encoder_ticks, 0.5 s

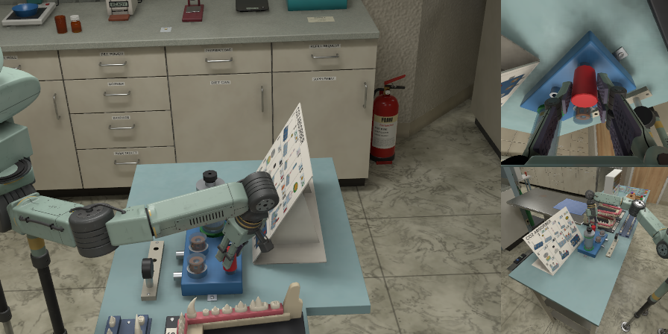R joints 17 103 -90 60 -56 109 64, 752 178 98, -41 11 -90, -25 -97 0, 34. Torso joints 612. Base. Camera 1444 -910 1090, -43 75 -50, 87 49 -3
2246,3219,1029,2736,1409,3287,2771,34,612,0,0,2048

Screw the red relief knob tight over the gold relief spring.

2238,3237,987,2714,1452,3279,2747,30,612,0,0,2048
